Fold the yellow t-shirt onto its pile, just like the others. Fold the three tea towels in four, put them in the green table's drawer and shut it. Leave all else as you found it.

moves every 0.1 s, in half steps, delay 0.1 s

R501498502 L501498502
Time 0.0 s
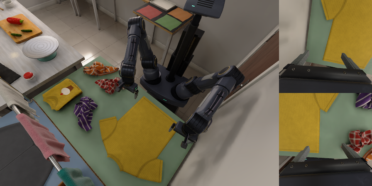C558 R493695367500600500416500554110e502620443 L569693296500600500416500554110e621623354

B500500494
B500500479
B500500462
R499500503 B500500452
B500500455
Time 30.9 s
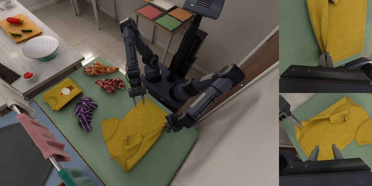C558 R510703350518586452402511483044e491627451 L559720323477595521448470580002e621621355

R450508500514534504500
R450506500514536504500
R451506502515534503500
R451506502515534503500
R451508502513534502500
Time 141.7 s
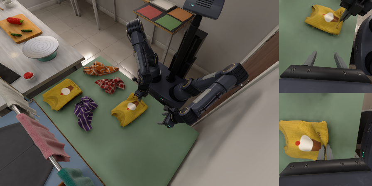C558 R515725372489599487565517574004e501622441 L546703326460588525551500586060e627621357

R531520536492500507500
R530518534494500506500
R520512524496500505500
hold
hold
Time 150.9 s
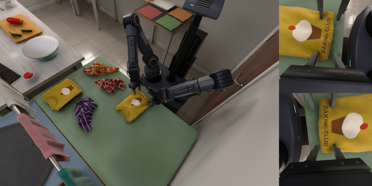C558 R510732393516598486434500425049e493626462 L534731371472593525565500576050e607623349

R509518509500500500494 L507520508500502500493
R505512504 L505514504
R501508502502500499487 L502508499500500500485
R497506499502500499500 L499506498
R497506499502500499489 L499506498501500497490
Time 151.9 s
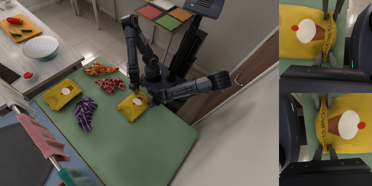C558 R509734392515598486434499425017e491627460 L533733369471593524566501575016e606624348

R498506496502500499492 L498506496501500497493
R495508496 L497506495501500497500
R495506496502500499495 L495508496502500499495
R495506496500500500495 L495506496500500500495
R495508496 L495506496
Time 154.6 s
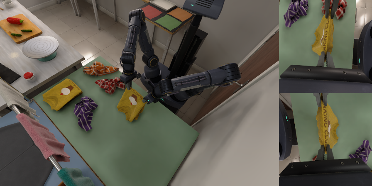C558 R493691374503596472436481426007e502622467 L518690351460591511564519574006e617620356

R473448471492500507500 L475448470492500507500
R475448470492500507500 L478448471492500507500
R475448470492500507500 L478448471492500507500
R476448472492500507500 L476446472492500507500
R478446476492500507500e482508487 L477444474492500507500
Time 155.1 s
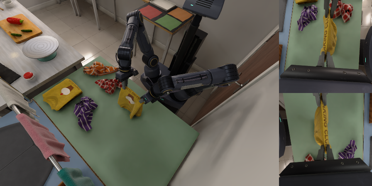C558 R486678366498594466437473428007e499623463 L512677343455589505563527573006e614621355

R479444477492500507500 L480444476493500508500
R480442479492500507500 L484444479493500508500
R484438479491500509500 L484438479490500507500
R486444483493500508500 L484442484492500507500
R493462490 L491464491
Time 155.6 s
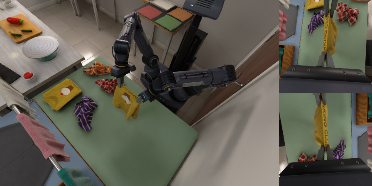C558 R480662360492591460438464430007e496624459 L506661337450586499561536570006e611621355

R496486497496500502500 L498486496
hold
hold
R503498501
hold
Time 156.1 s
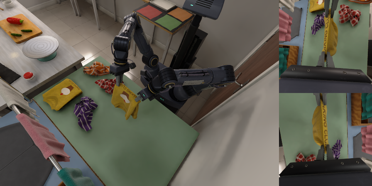C558 R479660360492591459439463430007e496624459 L505660336449586499561537570006e611621354

R503498501
R503498501
hold
hold
hold
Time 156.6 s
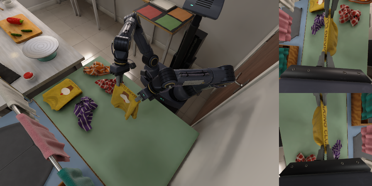C558 R480660359492591459439463430007e496624459 L505660336449586499561537570006e611621354

hold
hold
hold
hold
hold
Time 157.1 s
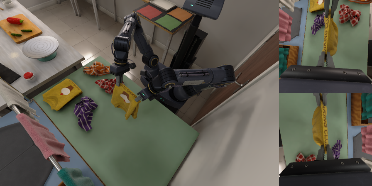C558 R480660359492591459439463430007e496624459 L505660336449586499561537570006e611621354

hold
hold
hold
hold
hold
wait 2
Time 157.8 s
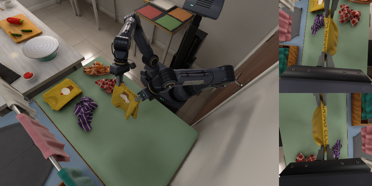C558 R480660359492591459439463430007e496624459 L505660336449586499561537570006e611621354

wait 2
R503496501 L503496501
R503488501e496490497 L501488502e499488503
R501472502e496474497 L501472502e499472503
R501456502e499460498 L501456502e500460500
R501444502e500456496 L503446501e499456498
R503444501e498456496 L503446501e497456499
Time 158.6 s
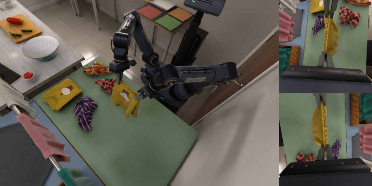C558 R480652359492591459439463430007e496617459 L505651336449586499561537570006e611614355

R503456501e499458498 L503454501e498458501
R501456502e499458498 L503456501e500458500
R501458502e500458500 L503458501e500458500
R501456502e499458498 L503456501e500458500
R501458502e499458498 L501456502e499458498
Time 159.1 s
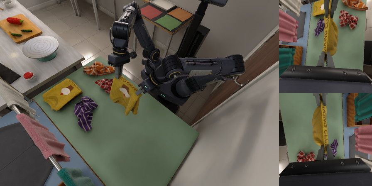C558 R480640359492591459439463430007e495607459 L505639336449586499561537570006e611603355

R503460501e500456500 L501460502e499456498
R503474501e501460502 L503474501e502460499
hold
R502496504
hold
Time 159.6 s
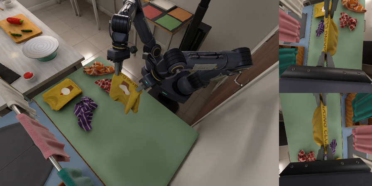C558 R480635359492591459439463430007e496599459 L506635336449586499561537570006e611596355

R501496502
hold
hold
B500498500
B500492500
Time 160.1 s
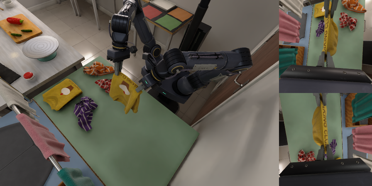C558 R480635359492591459439463430007e495599459 L505635336449586499561537570006e611596355

B500483500
B500473500
B500464500
B499455500
B499448500
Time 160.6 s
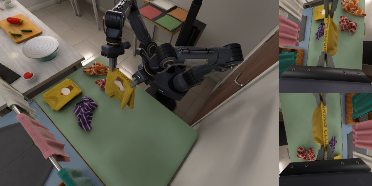C558 R469635369492591459439463430007e484599469 L495635346449586499561537570006e600596365

B500442500
B500436500
B500433500
B499428500
B500426500
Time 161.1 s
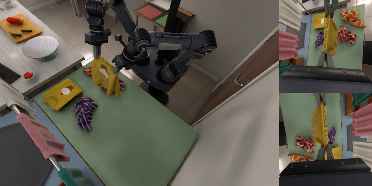C558 R444635391492591459439463430007e460599491 L470635368449586499561537570006e575596386

B500426500
B500426500
B499428500
B499431500
B499435500
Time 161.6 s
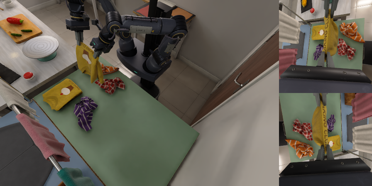C558 R416635416492591459439463430007e432599516 L442635393449586499561537570006e547596411

B500441500
B500446500
B500454500
B499463500
B500471500
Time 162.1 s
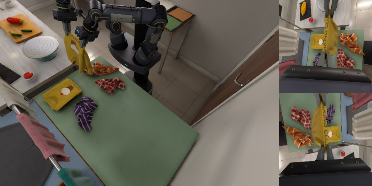C558 R396635433492591459439463430007e412599533 L422635410449586499561537570006e528596428

B500480500
B500489500
hold
hold
hold
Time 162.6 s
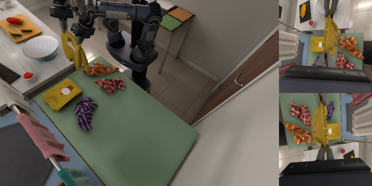C558 R392635436492591459439463430007e408599536 L418635413449586499561537570006e524596432

hold
hold
hold
hold
hold
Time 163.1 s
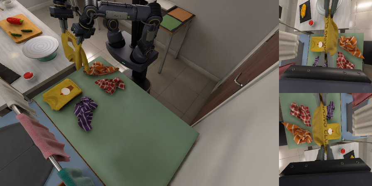C558 R392635436492591459439463430007e408599536 L418635414449586499561537570006e523596432

hold
hold
hold
hold
hold
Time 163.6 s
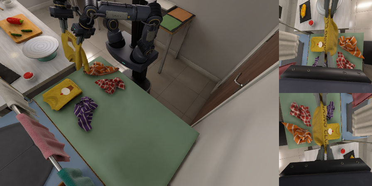C558 R392635436492591459439463430007e408599536 L418635414449586499561537570006e524596432

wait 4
R483506482496500502500 L483506482498500501500
R466512462496500505500 L466514462496500505500
R454518448496500505500 L454520448496500505500
R454518450496500505500 L454516450496500505500
R456516453496500505500 L456514453496500505500
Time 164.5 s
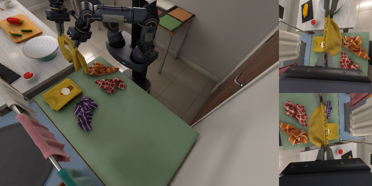C558 R385638428490590457439460431007e402603528 L411638405447585497560539569006e516599427

R455514454496500505500 L458514452494500506500
R454516452496500505500 L457516450494500506500
R453516451494500506500 L454516450494500506500
R455516451494500506500 L455518451495500503500
R455516451494500506500 L457518450495500503500
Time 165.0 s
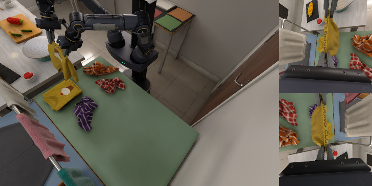C558 R372643414487587453441455433007e396609517 L398643391445583493559545567006e504604421

R455520451494500506500 L457520450494500506500
R455522451494500506500 L457520450493500508500
R459522454492500507500 L458522452493500508500
R459524454492500507500 L458524452492500507500
R458526452490500507500 L458526452492500507500
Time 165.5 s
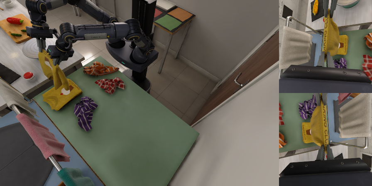C558 R360649402483584449443449435007e391616506 L386649378441580490557551565006e493612415

R458526452490500507500 L458526452492500507500
R459524454492500507500e486542453 L461526453492498507500
R459524454493500508500e487546450 L459526454491498509500
R458528452493500508500e490546448 L459526454491500509500
R458528452490500507500 L461528453492500507500
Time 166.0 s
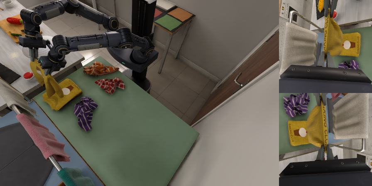C558 R350656390479580444446443438007e388626494 L376656367437576485554558562006e482623411

R463532456492502507500 L463532456494500506500
R467536461 L466538462496500505500
R473538467497500504500 L471538468
R476542472 L475540470
R485538485498500501500 L485538485
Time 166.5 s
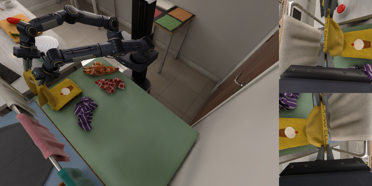C558 R341666379476577441448439440007e389637482 L367665356434573482552561560006e467641411

R501534502501500497500 L502534504500500500500
R516528516504500498500 L519526515502498499500
R521526523504500498500 L526526522503498496500
R522528524503500496500 L524528523504500495500
R521530525504500495500 L522528524504500495500
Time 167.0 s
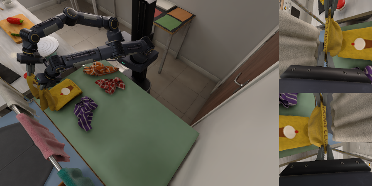C558 R342674381478579443447441439007e386636487 L368674358436575483553559561006e474636408

R519524522 L520524521504500498500
R514510513502500499500 L514512513502500499500
R506502506
hold
hold
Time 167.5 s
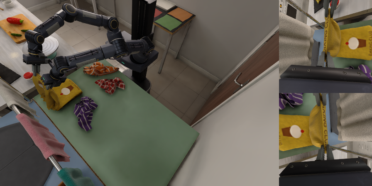C558 R345679384479581445446443438007e385635490 L371678361437577485554557562006e478633407

hold
hold
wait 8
R511508512502500499500 L511510512502500499500
R519520522503500496500 L520520521504500498500
R523526526504500495500 L525526525504500495500
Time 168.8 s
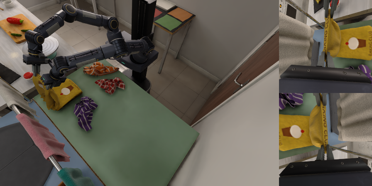C558 R346680385480581445445445437007e384634492 L372680362438577486555556563006e480631407

R523526526504500495500 L525526525504500495500
R523528526505500497500 L525528525504500495500
R523528526505500497500 L524528523505500497500
R522526524505500497500 L522528524504500495500
R522528524504500495500 L522528524504500495500
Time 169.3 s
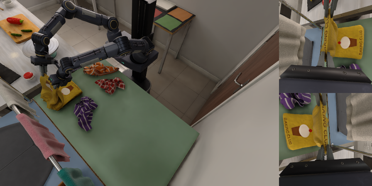C558 R352688392483584449443449435007e383631497 L378687368441580489556551565006e484627406

R522528524504500495500e489506513 L522528524506500494500
R521530525504500495500e490506510 L521528523506500494500
R520532524506500494500 L522532524506500494500
R521530523506500494500 L522532524506502494500
R520530521506500494500 L520530521506502494500
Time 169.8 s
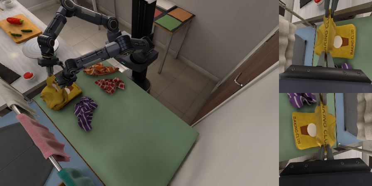C558 R357696397486587453441455433007e381631501 L383695374445583493559545567006e487626406

R521532523506500494500 L519532522506500494500
R519534522506500494500 L520534524506500494500
R519534522506498494500 L521534523506500494500
R520534521506498494500 L520532521507500496500
R520534521506500494500 L519534519507500496500
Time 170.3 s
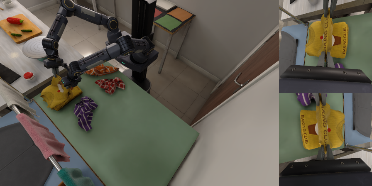C558 R362705403491590458439462430007e380632502 L388705380449586498561538570006e488626405

R519534522508500493500 L518534520506500494500
R518534520508500493500 L518534520506500494500
R518534520506500494500 L518534520506500494500
R518532520506500494500 L519534519506500494500
R518534520507500496500 L518534520506500494500
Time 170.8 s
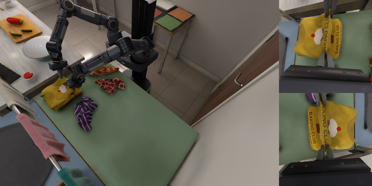C558 R366714407496593463437468429007e379633503 L392713384452588503562532571006e488628403

R516532516507500496500 L516530516506500494500
R510520510 L513520511
R506506506
hold
hold
